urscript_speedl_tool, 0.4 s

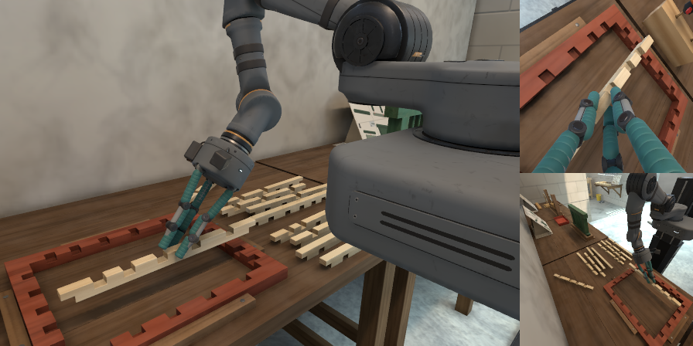R -146 310 546, -49 75 -44, -57 -66 -50, 21. Base. Camera 397, 0 31 95, 100 -1 0

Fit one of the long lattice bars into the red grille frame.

speedl(in_tool([0.009, 0.018, 0.075, 0.00, 0.00, 0.00]), a=5)
rq_move(236)
set_base([0.000, 0.000, 0.000])
